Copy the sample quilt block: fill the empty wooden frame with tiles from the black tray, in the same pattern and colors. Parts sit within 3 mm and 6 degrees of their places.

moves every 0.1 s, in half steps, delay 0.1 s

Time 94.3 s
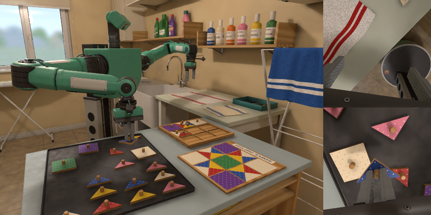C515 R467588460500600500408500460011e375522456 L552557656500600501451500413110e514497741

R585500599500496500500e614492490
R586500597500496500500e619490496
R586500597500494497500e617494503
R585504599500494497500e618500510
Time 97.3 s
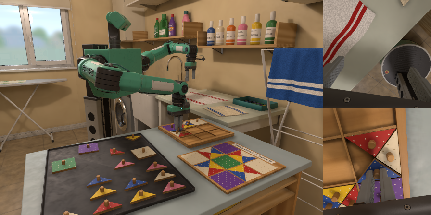C515 R520601519500600500413500450011e445527466 L552557656500600501451500413110e514498741

R497504500
R497506500
R497504500
R497502500
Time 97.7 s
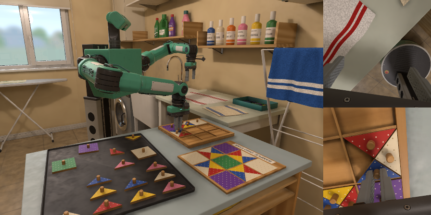C515 R520602519500600500413500450011e445528466 L552557656500600501451500413110e514498741

hold
hold
R497500500500500500510
hold
hold
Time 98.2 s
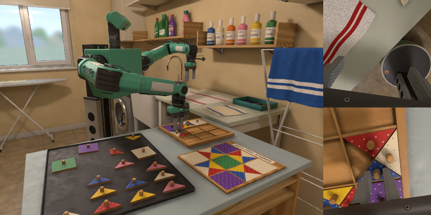C515 R519602520500600500413500450021e445528466 L552557656500600501451500413110e514498741

hold
R497488500
R497470500
R493458493500500500510e493472495
R486460478e482472489
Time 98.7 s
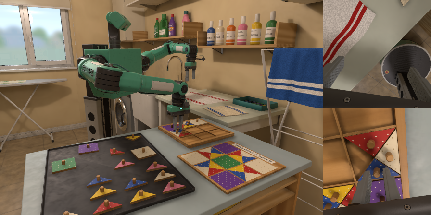C515 R520600520500600500413500450021e445527466 L552557656500600501451500413110e514498741

R474466456
R460476434
R449480412
R438486397
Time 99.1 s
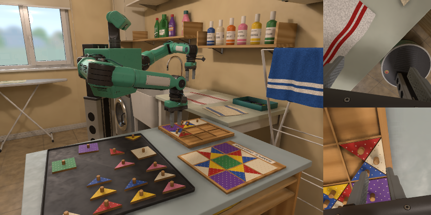C515 R515593511500600500413500450031e437522462 L552557656499600501451500413110e514497741

R434490387
R433492386
R433494386e407494483
R433494386
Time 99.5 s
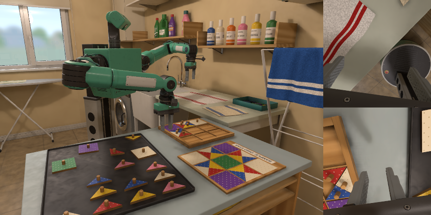C515 R502590489500600500413500450031e416522455 L552557656500600501451500413110e514498741

R433496386
R433496386
R433498386
R434498387
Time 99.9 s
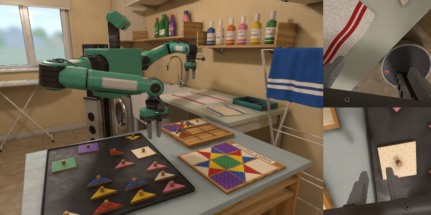C515 R489590464500600500413500450031e397522453 L552557656500600501451500413110e514498741

R434500387e446496505
R436502386
R436502386
R433504386500502500500
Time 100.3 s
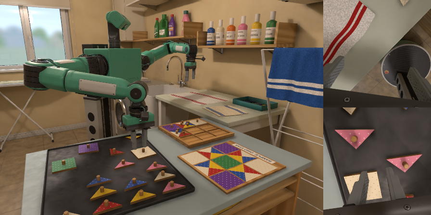C515 R476590440500600500413500450031e384522454 L552557656500600501451500413110e514497741

R433504386
R434504387
R438508394
R446510406
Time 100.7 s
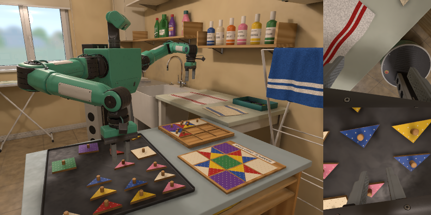C515 R462591416500600501413501451031e378523455 L552557656500600501451500413110e514497741

R458514425e511500498
R469520447
R482520471
R492520488
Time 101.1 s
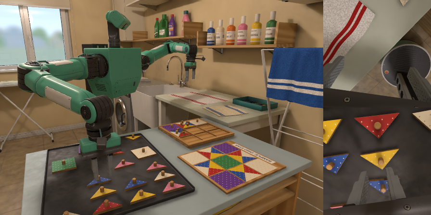C515 R453595399500600501413501451031e379524455 L552557656500600501451500413110e514497741

R499512499
hold
hold
hold
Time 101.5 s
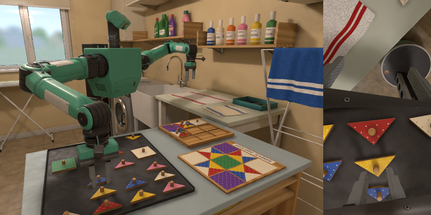C515 R452598398500600501413500451031e380525455 L552557656500600501451500413110e514497741

hold
hold
R501496504
hold
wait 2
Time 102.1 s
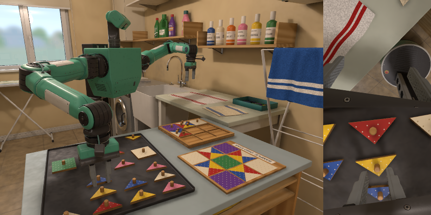C515 R452598398500600500413500451031e380525455 L552557656500600501451500413110e514497741

R497514503
R498528504
R500530503
R500520500499500501469
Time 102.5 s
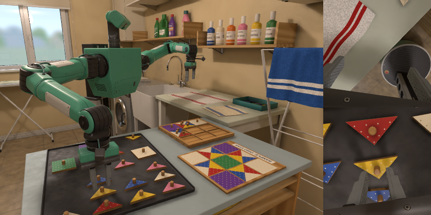C515 R452602398500600500413500451031e380526455 L552557656500600501451500413110e514497741

R499510501
hold
hold
R499494501
R500472503
